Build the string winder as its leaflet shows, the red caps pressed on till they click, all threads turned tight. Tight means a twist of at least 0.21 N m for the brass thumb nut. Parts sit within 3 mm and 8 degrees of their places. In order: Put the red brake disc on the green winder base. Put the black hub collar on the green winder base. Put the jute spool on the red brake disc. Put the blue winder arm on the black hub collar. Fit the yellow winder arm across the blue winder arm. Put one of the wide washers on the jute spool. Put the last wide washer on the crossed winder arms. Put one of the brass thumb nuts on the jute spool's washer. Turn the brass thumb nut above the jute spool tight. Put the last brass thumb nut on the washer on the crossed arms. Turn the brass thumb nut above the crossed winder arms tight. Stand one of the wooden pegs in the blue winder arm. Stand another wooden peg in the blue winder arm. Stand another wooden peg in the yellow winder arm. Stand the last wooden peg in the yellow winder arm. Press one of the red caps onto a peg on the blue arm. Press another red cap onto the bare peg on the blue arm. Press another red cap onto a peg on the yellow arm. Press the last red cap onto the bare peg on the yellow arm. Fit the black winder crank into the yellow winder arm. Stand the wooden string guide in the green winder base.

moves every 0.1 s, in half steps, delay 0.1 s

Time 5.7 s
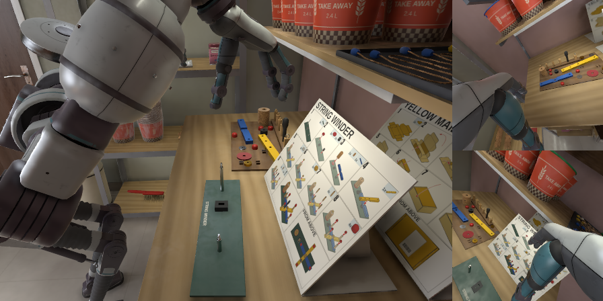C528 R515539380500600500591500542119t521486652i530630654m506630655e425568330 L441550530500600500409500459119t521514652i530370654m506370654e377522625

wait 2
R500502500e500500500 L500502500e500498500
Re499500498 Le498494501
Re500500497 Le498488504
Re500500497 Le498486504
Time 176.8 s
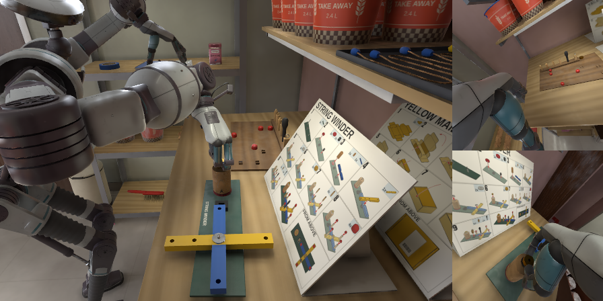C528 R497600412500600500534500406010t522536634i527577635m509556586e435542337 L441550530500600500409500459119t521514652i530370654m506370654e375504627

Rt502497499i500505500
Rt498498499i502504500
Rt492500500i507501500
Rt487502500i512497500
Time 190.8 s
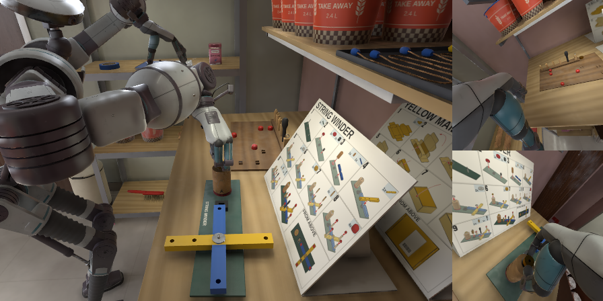C528 R498601412500600500533500406016t522533633i528582635m509556586e435541337 L441550530500600500409500459119t521514652i530370654m506370654e375504627

Rt486505500i512494500
Rt492506500i507494500
Rt499507499i500493498
Rt505509499i496491498
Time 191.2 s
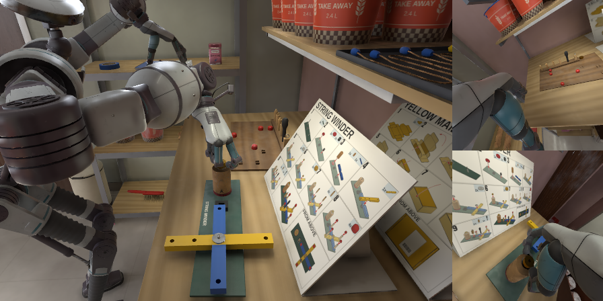C528 R498601412500600500533500406007t508538634i542575635m509556586e435541337 L441550530500600500409500459119t521514652i530370654m506370654e375504627

Rt506509498i494492497
Rt506505499i496495499
Rt507504498i496497498
R500502500t508503498i496497498
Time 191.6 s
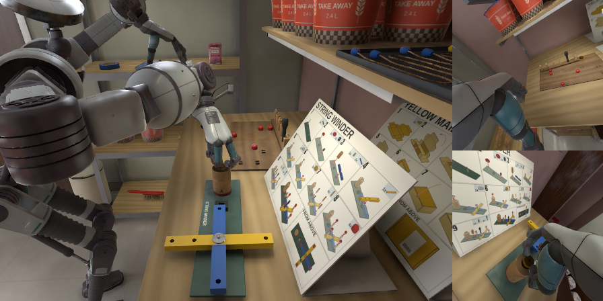C528 R498600412500600500533500406002t510541634i538571635m509556586e435541337 L441550530500600500409500459119t521514652i530370654m506370654e375504627

Rt509503498i495498498
Rt509503498i494498498
Rt510504498i494497498
Rt510505498i494497498
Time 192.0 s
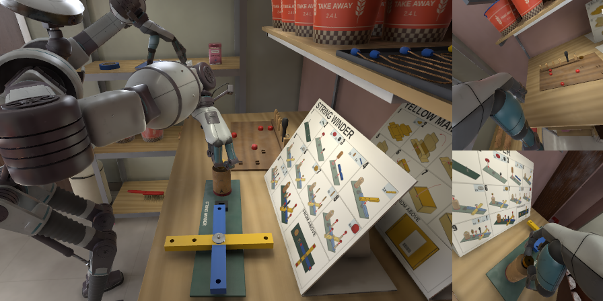C528 R497601412500600500533500406007t516537634i533575635m509556586e435542337 L441550530500600500409500459119t521514652i530370654m506370654e375504627

Rt509505497
Ri497495498
Rt503498499i498503500
Rt501497499i499506500
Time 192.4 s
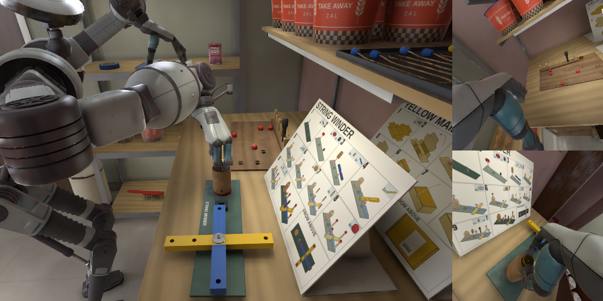C528 R497601412500600500534500406010t523536634i527577635m509556586e435542337 L441550530500600500409500459119t521514652i530370654m506370654e375504627

Rt500497499i502505500
Rt494499500i507502500
Rt488501500i512497500
Rt485505500i513494500
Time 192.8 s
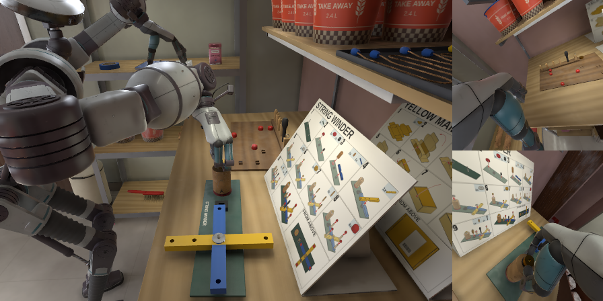C528 R498601412500600500533500406016t520533633i531582635m509556586e435541337 L441550530500600500409500459119t521514652i530370654m506370654e375504627

Rt489506500i508494500
Rt496507500i502493499
Rt503508499i497492498
Rt506509498i495491497
